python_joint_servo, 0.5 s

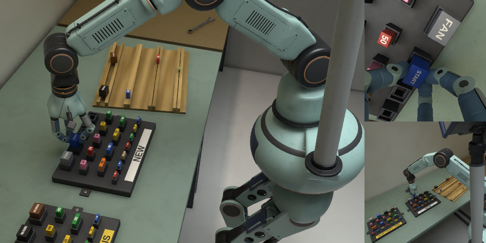R joints -25 42 73 -5 57 27, 543 251 67, 1 0 -100, 100 -1 1, 10, tips 0 -29 145, 5 3 146, -4 3 146. Torso joints 273. Base. Camera 150 1034 864, 10 -75 -65, -98 -19 7
arm.servo_j([-0.428, 0.737, 1.278, -0.079, 0.992, 0.472])
arm.gripper.move(0.010)
arm.move_thumb(0.000, -0.029, 0.145)
arm.move_index(0.005, 0.003, 0.146)
arm.move_middle(-0.004, 0.003, 0.146)
torso.move(0.273)
base.move(0.000, 0.000, 0.000)

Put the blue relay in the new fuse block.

arm.servo_j([-0.426, 0.765, 1.282, -0.081, 0.961, 0.473])
arm.gripper.move(0.029)
arm.move_thumb(0.000, 0.001, 0.130)
arm.move_index(-0.028, -0.017, 0.112)
arm.move_middle(0.030, -0.017, 0.111)
